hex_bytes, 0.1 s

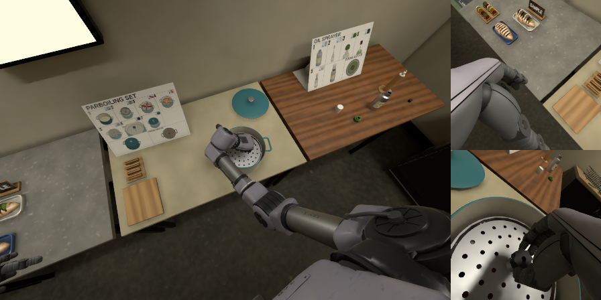R 84 820 380, 0 100 -1, 93 0 36, 28, tips 15 25 124, 22 69 125, 5 68 125, -11 40 59, -27 38 54. L -468 487 -63, 40 86 32, 90 -44 6, 96, tips 15 12 123, 26 -105 124, 5 -106 125, -16 -106 122, -40 -102 103. Base. Head -35 66. Camera 933, 0 91 41, 100 0 0

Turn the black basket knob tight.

8008007E6800800800DC07FF80D7F4800800800800800800800800800800800800800800800800800800000800800800800800800800800800800800800800800800800800800800800
